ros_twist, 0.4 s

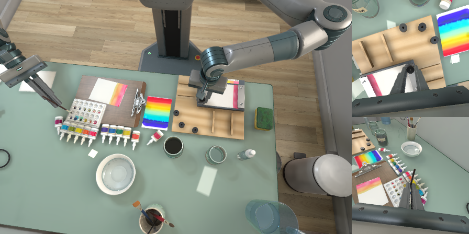R 652 -340 141, 48 48 -73, 71 -70 0, 5. L 529 213 54, 0 0 -100, -15 -99 0, 25. Base. Camera 863 145 770, -31 -5 -95, -12 99 -1

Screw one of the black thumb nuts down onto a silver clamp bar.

right_twist: {linear: {x: 0.000, y: 0.000, z: 0.000}, angular: {x: 0.00, y: 0.00, z: 0.00}}
right_gripper: {position: 0.000}
left_twist: {linear: {x: 0.001, y: 0.000, z: 0.011}, angular: {x: 0.00, y: 0.00, z: 0.36}}
left_gripper: {position: 0.015}
cmd_vel: {linear: {x: 0.000, y: 0.000}, angular: {z: 0.000}}
